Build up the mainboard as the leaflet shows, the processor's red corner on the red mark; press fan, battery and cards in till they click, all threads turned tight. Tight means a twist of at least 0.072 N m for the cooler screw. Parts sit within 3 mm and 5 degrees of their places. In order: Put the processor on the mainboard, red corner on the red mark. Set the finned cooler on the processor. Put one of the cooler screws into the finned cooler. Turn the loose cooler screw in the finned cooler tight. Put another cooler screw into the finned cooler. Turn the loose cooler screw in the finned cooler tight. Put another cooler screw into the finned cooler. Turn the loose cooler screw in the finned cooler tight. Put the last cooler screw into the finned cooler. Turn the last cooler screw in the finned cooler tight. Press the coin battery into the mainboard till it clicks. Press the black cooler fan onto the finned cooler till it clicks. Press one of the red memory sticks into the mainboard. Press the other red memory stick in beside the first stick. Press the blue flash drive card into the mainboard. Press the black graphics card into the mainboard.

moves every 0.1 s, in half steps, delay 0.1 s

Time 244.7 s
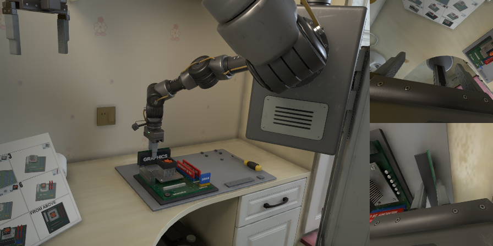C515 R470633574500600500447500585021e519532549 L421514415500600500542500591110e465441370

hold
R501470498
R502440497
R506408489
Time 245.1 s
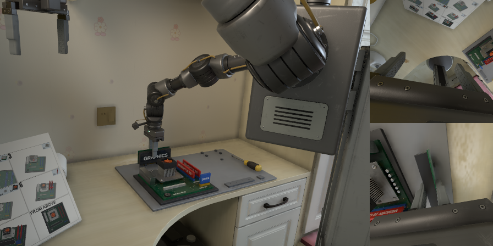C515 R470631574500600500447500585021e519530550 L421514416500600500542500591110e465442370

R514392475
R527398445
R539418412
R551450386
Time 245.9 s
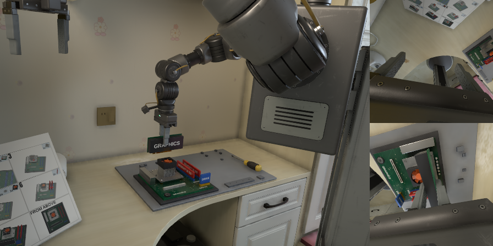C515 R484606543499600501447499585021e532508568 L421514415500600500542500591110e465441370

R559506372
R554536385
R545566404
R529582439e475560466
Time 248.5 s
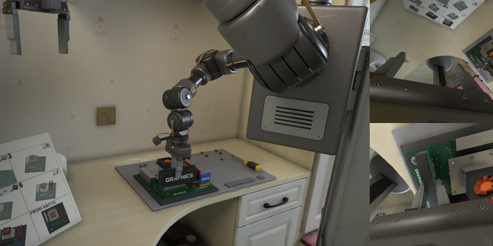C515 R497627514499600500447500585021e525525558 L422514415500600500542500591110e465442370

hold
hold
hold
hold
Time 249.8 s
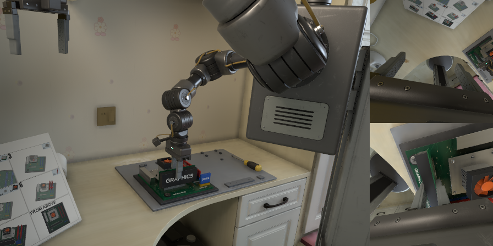C515 R498628514500600500447500585021e525526558 L422514415500600500542500591110e465441370

hold
R500506500
R500512500
R500518500
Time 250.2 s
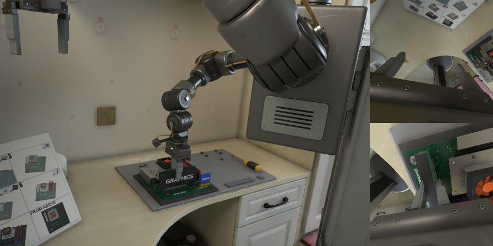C515 R498629514500600500447500585021e525526558 L422514415500600500542500591110e465441370

R500522500
R500528500
R499534502
R499536502
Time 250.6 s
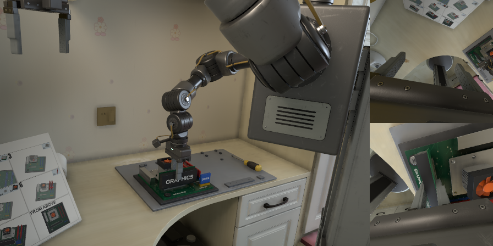C515 R498629514500600500447500585021e525527557 L422514415500600500542500591110e465441370

R497532500
R499524502
R499514502
R497504500
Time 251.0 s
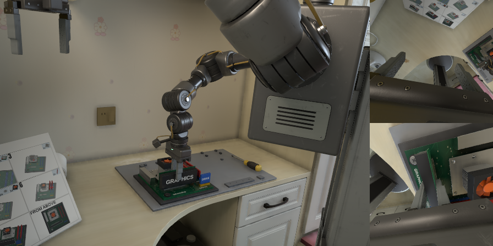C515 R498629514500600500447500585021e525527557 L422514415500600500542500591110e465442370

R497496500
hold
R497494500
hold
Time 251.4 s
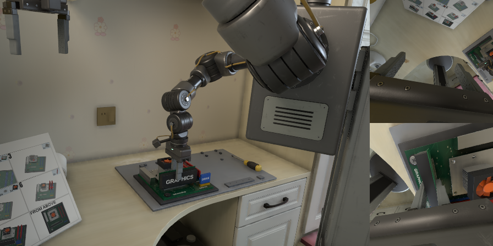C515 R498629514500600500447500585021e525527558 L422514415500600500542500591110e466442370

hold
hold
R500498500500500500500
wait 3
R500500500500500500513
hold
hold
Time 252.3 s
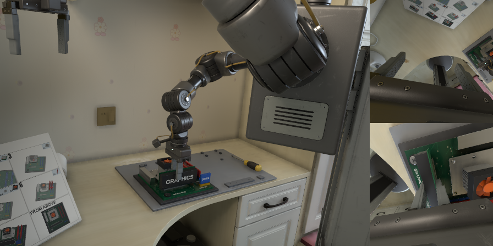C515 R498629514500600500447500585021e525527558 L421514415500600500542500591110e465441370

hold
R500494500
R500476500
R498460499
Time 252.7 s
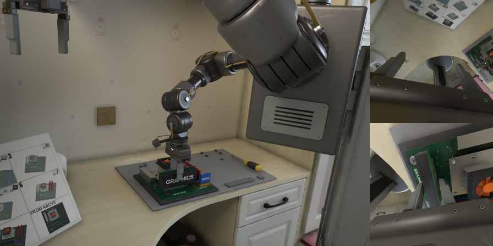C515 R498629514500600500447500585034e525527558 L421514415500600500542500591110e465441370

R498454499
R504450498
R518436496
R529420494
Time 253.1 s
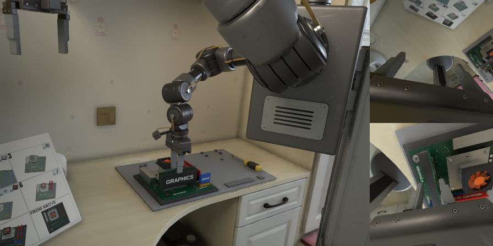C515 R498619514500600500447500585034e525519560 L421514415500600500542500591110e465441370

R539414492
R543420490e500426507
R539436492e496426502
R526456495
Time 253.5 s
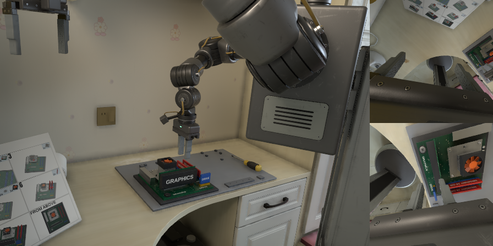C515 R504604512500600500447500585034e526510563 L422514415500600500542500591110e465442370

R512480497
R504494498
hold
hold
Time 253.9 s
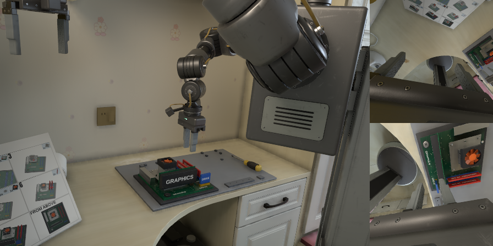C515 R508599511500600500447500585034e526503563 L421514415500600500542500591110e466442370

hold
hold
R500500500
hold
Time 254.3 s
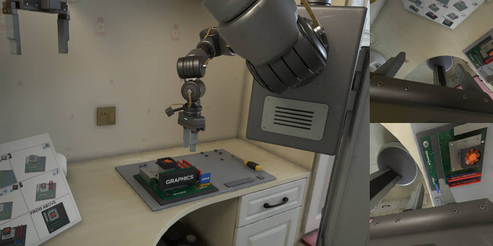C515 R508599511500600500447500585034e526503563 L421514415500600500542500591110e466442370

hold
hold
hold
hold
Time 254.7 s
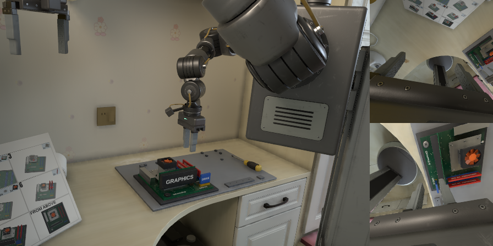C515 R508599512500600500447500585034e526503563 L421514415500600500542500591110e466442370

hold
hold
hold
hold
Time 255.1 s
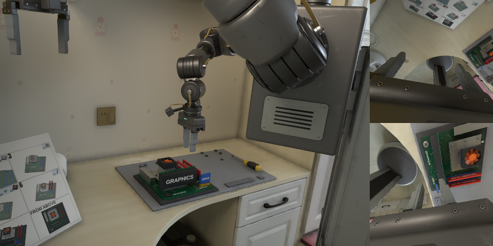C515 R508599512500600500447500585034e526503563 L421514415500600500542500591110e466442370

done
